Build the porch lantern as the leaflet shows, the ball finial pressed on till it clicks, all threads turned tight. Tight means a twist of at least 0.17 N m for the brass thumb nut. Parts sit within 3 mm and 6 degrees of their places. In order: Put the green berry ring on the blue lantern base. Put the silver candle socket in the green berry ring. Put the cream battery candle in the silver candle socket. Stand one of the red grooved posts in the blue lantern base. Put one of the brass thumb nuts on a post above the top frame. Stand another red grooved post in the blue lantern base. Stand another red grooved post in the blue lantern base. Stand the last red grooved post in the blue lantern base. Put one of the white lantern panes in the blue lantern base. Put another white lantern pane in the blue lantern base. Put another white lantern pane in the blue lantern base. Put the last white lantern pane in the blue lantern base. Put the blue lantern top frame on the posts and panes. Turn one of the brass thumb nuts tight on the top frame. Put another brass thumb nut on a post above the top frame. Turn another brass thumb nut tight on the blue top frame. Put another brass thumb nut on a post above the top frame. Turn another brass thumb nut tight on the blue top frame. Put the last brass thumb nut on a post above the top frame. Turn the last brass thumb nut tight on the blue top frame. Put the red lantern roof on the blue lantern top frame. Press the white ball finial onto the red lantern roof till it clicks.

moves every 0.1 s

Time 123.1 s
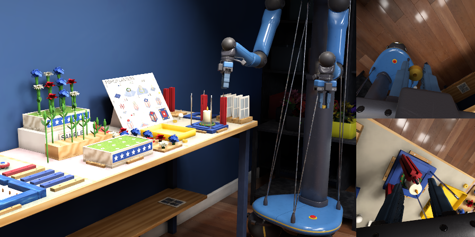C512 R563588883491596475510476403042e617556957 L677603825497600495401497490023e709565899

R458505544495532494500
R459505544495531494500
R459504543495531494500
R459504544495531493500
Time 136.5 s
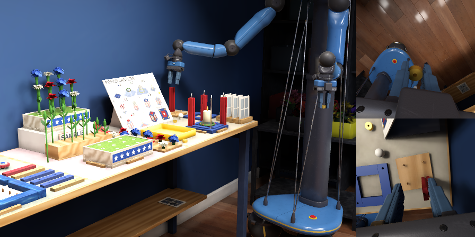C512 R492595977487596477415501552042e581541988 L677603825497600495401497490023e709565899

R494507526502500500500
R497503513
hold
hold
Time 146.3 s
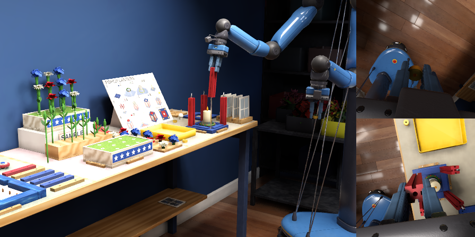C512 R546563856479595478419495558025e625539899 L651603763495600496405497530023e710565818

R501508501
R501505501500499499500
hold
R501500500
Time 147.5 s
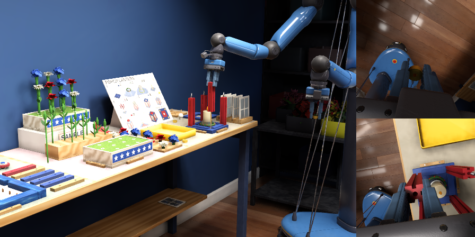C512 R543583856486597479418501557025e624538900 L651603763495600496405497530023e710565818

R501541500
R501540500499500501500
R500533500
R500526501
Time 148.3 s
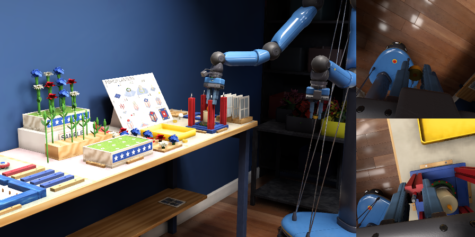C512 R543604856485596478418500557025e625540900 L651603763495600496405497530023e710565818

hold
hold
R500500500500500499517
hold
hold
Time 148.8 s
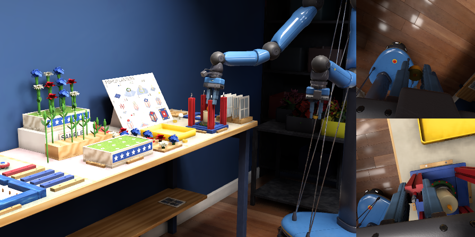C512 R543604856486596478418501557025e625539900 L651603763495600496405497530023e710565818

hold
hold
hold
R500497500
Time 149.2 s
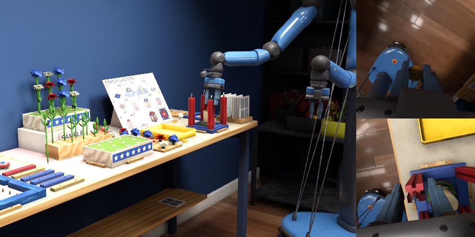C512 R543605856486597478418501557042e625539900 L651603763495600496405497530023e710565818

R500487500
R501475502
R507467510
R515467521
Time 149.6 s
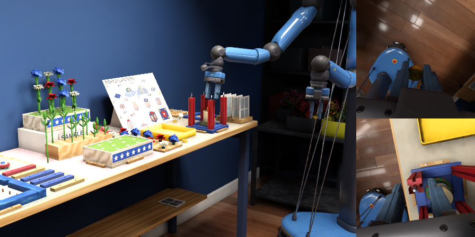C512 R544597856486596478418501557042e627541902 L651603763495600496405497530023e710565818

R524476533500500500500
R531487542500500500496
R535499544500501500500
R535506544500501499494
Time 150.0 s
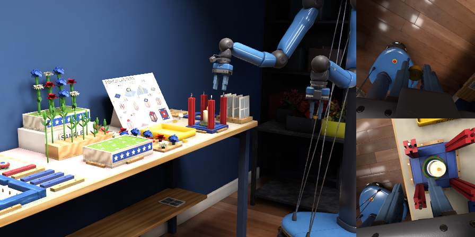C512 R557588874485596478418500557042e639553911 L651603763495600496405497530023e709565818

R535510543500501499500
R535511543501501500497
R536511543501501500500
R536510543500502499497
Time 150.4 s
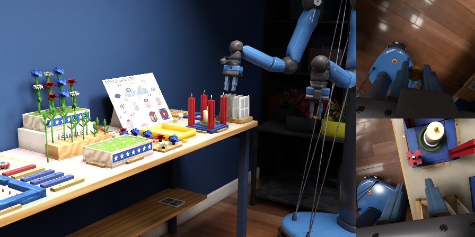C512 R570592891484596478419500558033e656561920 L651603763495600496405497530023e709565818

R535510543
R535511543501501500500
R534510541501501500500
R531509537501501499497
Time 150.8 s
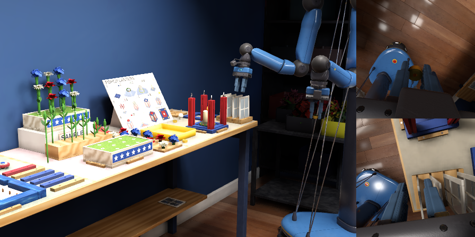C512 R587597912484596479420500560030e672565925 L651603763495600496405497530023e709565818

R524507529501501499500
R516505519
R508503509
hold
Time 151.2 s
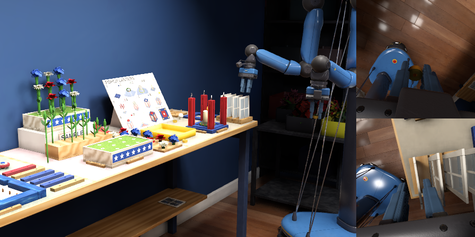C512 R594599921484597479421500561027e680566926 L651603763495600496405497530023e710565818

hold
hold
R499507499500501500500
R499514498
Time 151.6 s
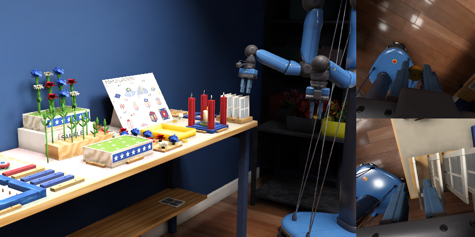C512 R594599921485597480421500561027e680566926 L651603763495600496405497530023e710565818

R500518498
R500518499
R500515500
R500510500500500501473
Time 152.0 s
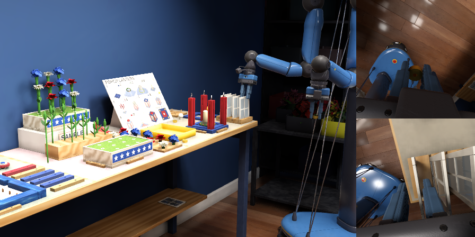C512 R594608920485597480421501562027e682566926 L651603763495600496405497530023e710565818

R500505500
R501502500
hold
R500500500
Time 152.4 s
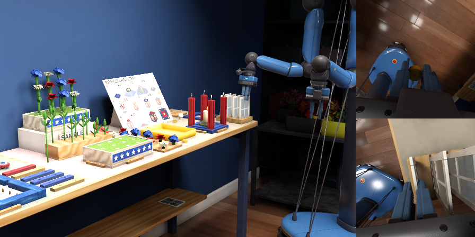C512 R594609920484597480421500562010e683566926 L651603763495600496405497530023e710565818

hold
hold
R500489500
R500478500
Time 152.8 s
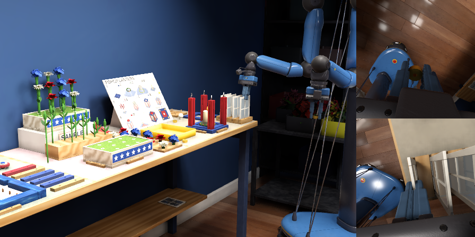C512 R594608920484597480421500562003e682566926 L651603763495600496405497530023e710565818

R500472500
R500472499
R501474490
R501476478
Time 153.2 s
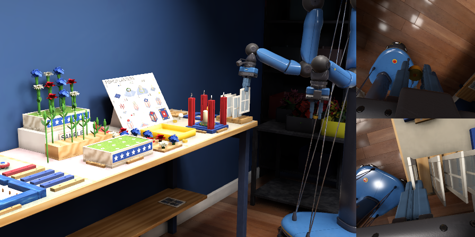C512 R594596918484597480421500562003e679565926 L651603763495600496405497530023e710565818

R498473466
R492469461499500502500
R481463470499500506500
R470458483498500510500
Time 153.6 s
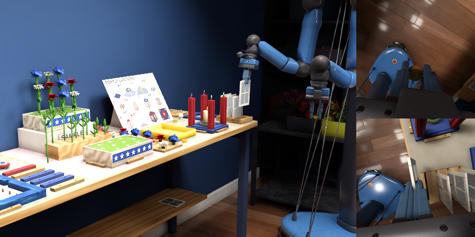C512 R591582904479596480421496562003e672565924 L651603763495600496405497530023e710565818

R463459489498500511500
R459464490498499509500
R454473488499499505500
R449482486501499500500
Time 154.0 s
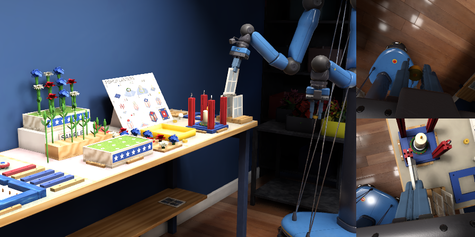C512 R573567899468592477422488561003e654561921 L651603763495600496405497530023e710565818

R449491485502499495500
R451498485503498492500
R452501486504498490500
R452502487504498488500
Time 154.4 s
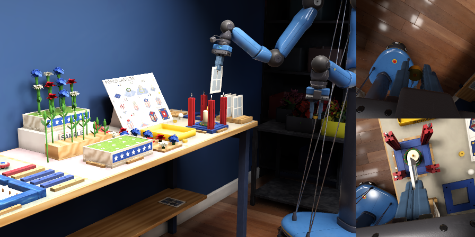C512 R553565892478595480420494559003e630548916 L651603763495600496405497530023e710565818

R452502487503499491500
R452503486501499497500
R461503488501499500500
R472502492
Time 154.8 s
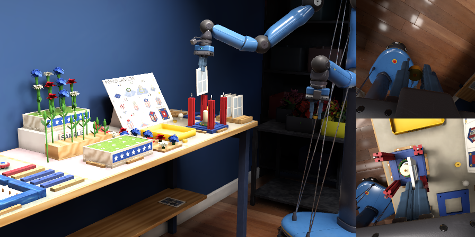C512 R530566886489598483418500557003e612530911 L650603763495600496405497530023e710565818

R485501497
R496501500
R500501501
hold
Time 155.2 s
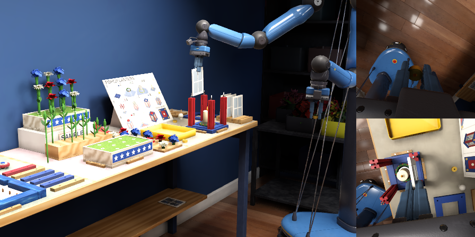C512 R526566884488598484418500557003e610526910 L651603763495600496405497530023e710565818

hold
hold
hold
hold
hold
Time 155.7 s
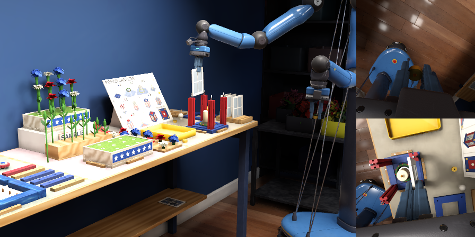C512 R526566884488598484418500557003e610526910 L651603763495600496405497530023e710565818

R501504501
R501506501
R500505500
R499503498
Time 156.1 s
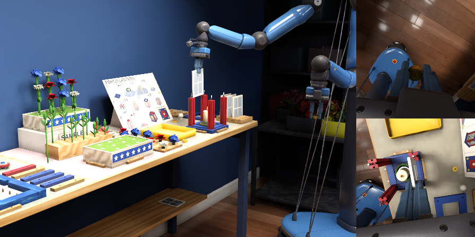C512 R526568885488598484418500557003e610526910 L651603763495600496405497530023e710565818

R499503498
R500504499
R501503500
hold
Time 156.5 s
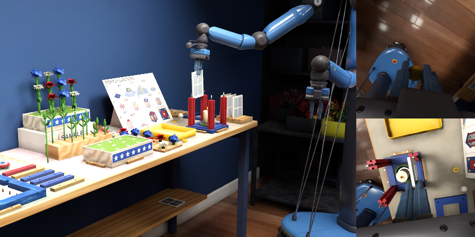C512 R526570884488598484418500557003e610526910 L651603763495600496405497530023e710565818

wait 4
R500499500
hold
hold
hold
R502507504497500502500
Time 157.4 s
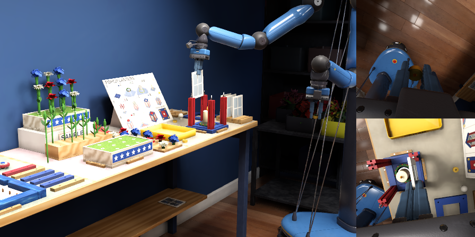C512 R526570884488598484418500557003e610526910 L651603763495600496405497530023e710565818

R504516506495500503500
R504524505496500502500
R502528502
R500534500
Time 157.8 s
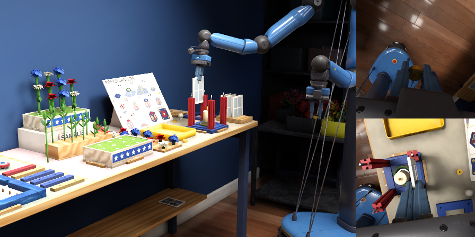C512 R527578886486597479418500557003e614532913 L651603763495600496405497530023e710565818

R500537499
R500538499
R501536500
R501528501
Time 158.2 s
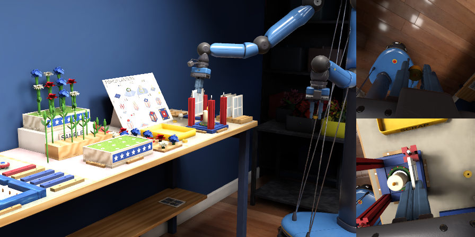C512 R527597886486597479418500557003e614532913 L651603763495600496405497530023e710565818

R500519501
R500513500
R501509500500500501515
R500505500
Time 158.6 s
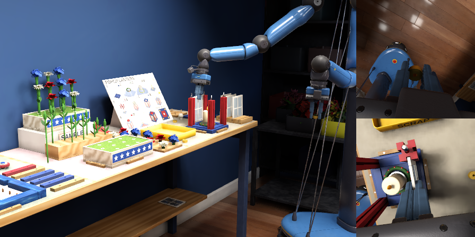C512 R527604886485597479418500557003e613531913 L651603763495600496405497530023e710565818

hold
R500499500
hold
hold
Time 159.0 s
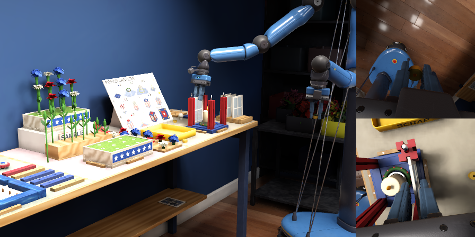C512 R527604886485597479418500557018e613531913 L651603763495600496405497530023e710565818

hold
hold
R500487500
R501474501
R507468509
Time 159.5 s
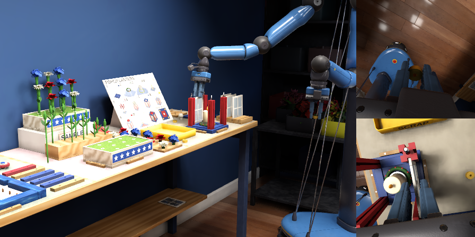C512 R527598886485596479418499557018e615533913 L651603763495600496405497530023e710565818

R515467520
R523475532
R530487540500501499503
R533500543
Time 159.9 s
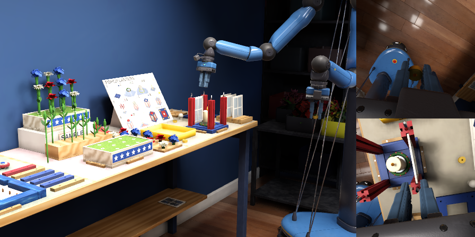C512 R535588896484596479418499557018e624543919 L651603763495600496405497530023e709565818

R533508544500501499504
R533512543500502499500
R534513542
R533513542500501500500
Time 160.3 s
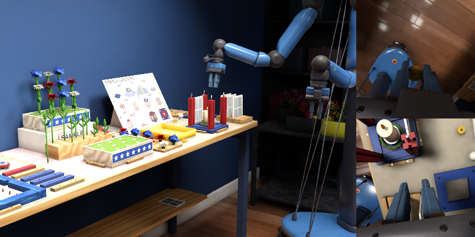C512 R549591915484597479420500559022e638553927 L651603763495600496405497530023e709565818

R533513542500502500504
R532512540
R529511537500501499500
R522509528
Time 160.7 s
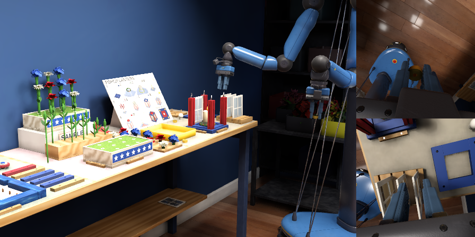C512 R563597934484596479421500561026e650559932 L651603763495600496405497530023e709565818

R515506518501501500500
R507503509
hold
hold
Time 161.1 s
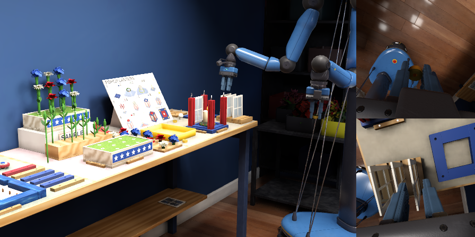C512 R569599941484597480421500562026e654560933 L651603763495600496405497530023e710565818

hold
R500507499
R500514499
R501518500
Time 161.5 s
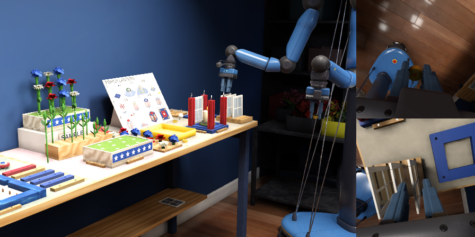C512 R568602940484597480421500562026e654560933 L651603763495600496405497530023e710565818

R500518500
R500514500
R501510500500500500474
R501506500
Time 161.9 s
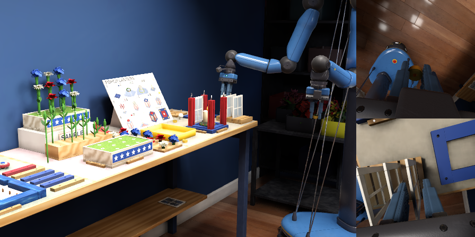C512 R569609940484597480421500562026e655561933 L651603763495600496405497530023e710565818

R500502500
hold
hold
hold
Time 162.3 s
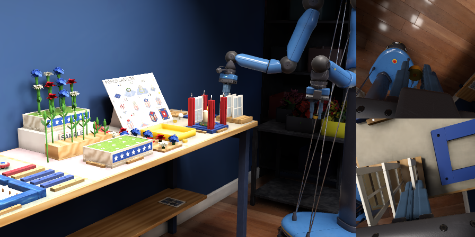C512 R568609940484597480421500562004e655561933 L651603763495600496405497530023e710565818

R500489500
R500477500
R500471500
R499470500
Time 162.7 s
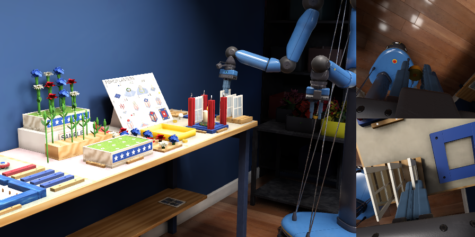C512 R568603940484597480422500562003e654560933 L651603763495600496405497530023e710565818

R492469500
R483468498
R472464493
R466460487
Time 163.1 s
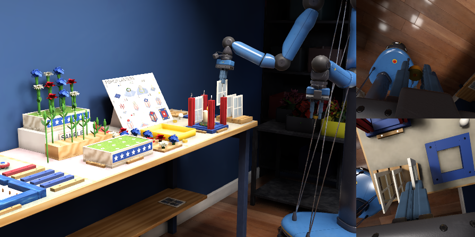C512 R561587939484597480422500562003e644556934 L651603763495600496405497530023e710565818

R473460473499500502500
R484464459499499503500
R493472449499499504500
R498480444498499504500
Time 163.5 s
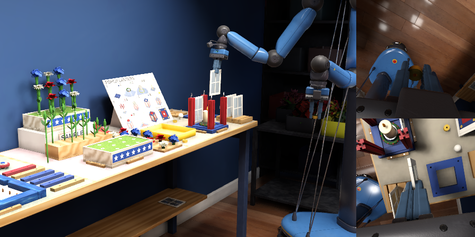C512 R553571922481596479421498561003e635552929 L650603763496600496405497530023e709565818

R500488442498498501500
R500493441498498499500
R499496441498499499500
R499497441498499499500
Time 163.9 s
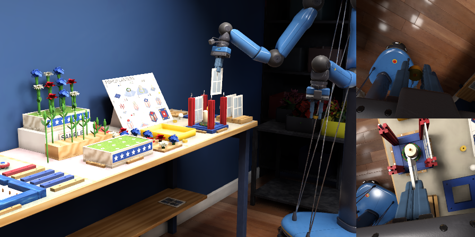C512 R553568896481595476420499560003e634551919 L651603763495600496405497530023e710565818

R499496442498498499500
R500495445
R500496456499499501500
R500497471
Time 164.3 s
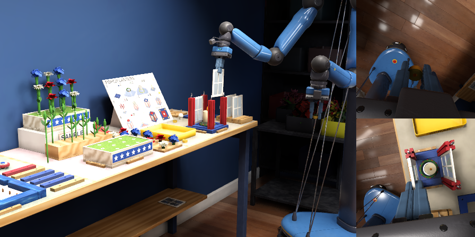C512 R553566875482595474419501558003e631547909 L651603763495600496405497530023e709565818

R500499487
R500499497
hold
hold
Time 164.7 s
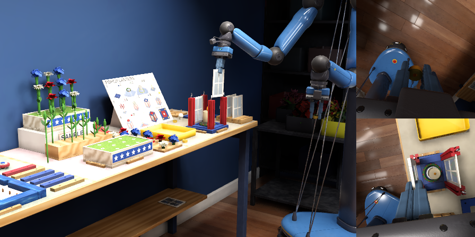C512 R553566869482595474418500558003e631547908 L651603763495600496405497530023e710565818

hold
hold
R499503500
R499506501
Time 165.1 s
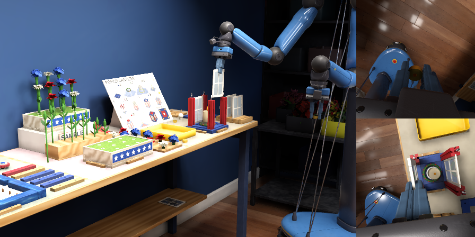C512 R553566869482595474418500558003e631547908 L651603763495600496405497530023e710565818

R500505502
R501503503
R501504502
R501505501
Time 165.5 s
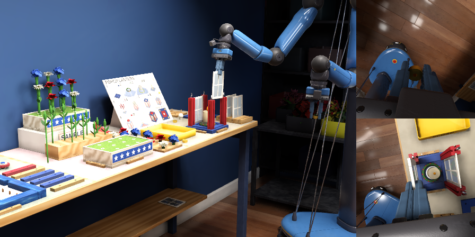C512 R553569870482595474418500558003e632548908 L651603763495600496405497530023e710565818

R501504500
hold
hold
hold
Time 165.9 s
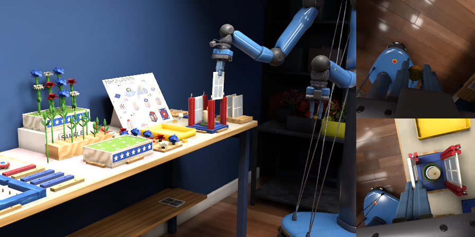C512 R553569870481595473418500558003e632548909 L651603763495600496405497530023e710565818

R498509496503499498500
R496518493506499496500
R497532494
R498546496
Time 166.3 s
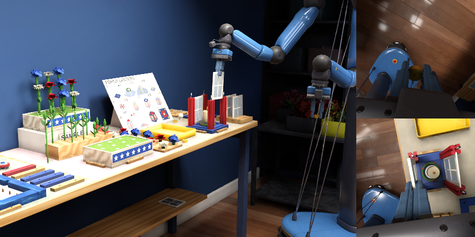C512 R553570869481595476418498557005e631546907 L652602764495600496405496530023e710565818

R497559497
R492545494
R498544497
R501536498
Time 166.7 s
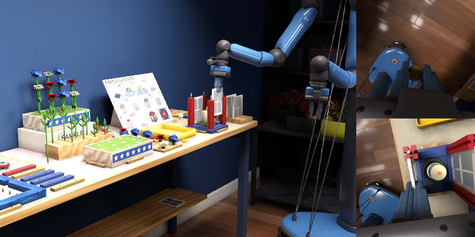C512 R552591868487597480418500557004e634549907 L650603763496600496405497530023e709566818

R501526499
R501519499
R500517500
R500515500499500500515
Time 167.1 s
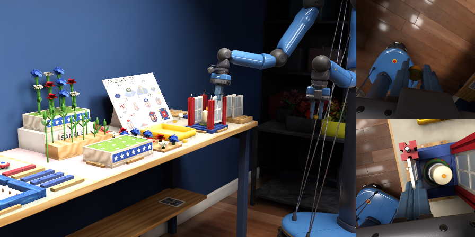C512 R552602868485597480418499557003e635550908 L651603763495600496405497530023e710565818

hold
hold
hold
R501499500
